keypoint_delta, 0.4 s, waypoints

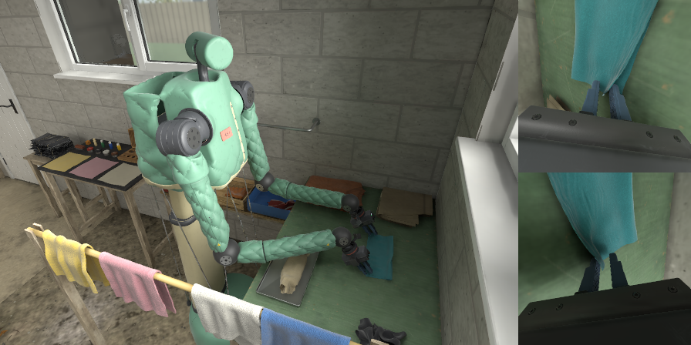R 418 1148 965, 57 79 -24, 73 -62 -30, 18. L 514 1147 1201, 57 79 -23, -73 62 30, 18. Base. Camera 1974, -3 53 85, 100 6 0

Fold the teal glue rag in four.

R490488504496502501497503501 L489488506499501499499502499 B500500500
